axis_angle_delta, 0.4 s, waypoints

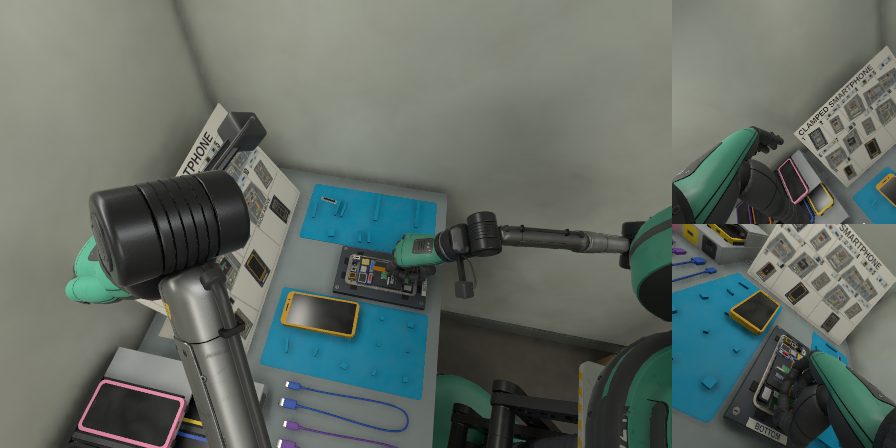R 364 -252 873, 0 1 -100, 100 10 0, 0, tips 18 37 106, 20 52 108, 7 44 64, -10 42 58, -22 41 52. L 603 40 1254, 0 0 -100, -100 0 0, 96, tips 15 12 123, 21 -106 124, 4 -106 125, -13 -107 122, -28 -104 102. Base. Camera 377 127 1617, 20 -51 -84, -94 -35 -1

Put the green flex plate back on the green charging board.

right position: -0.1 0.0 -0.2; gripper: 0.0; thumb: 0.0 -0.2 0.0; index: 0.0 0.1 0.0; middle: 0.0 0.0 0.0; ring: 0.0 0.0 0.0; little: 0.0 0.0 0.0
left position: 0.0 0.0 0.0
base: 0.0 0.0 0.0
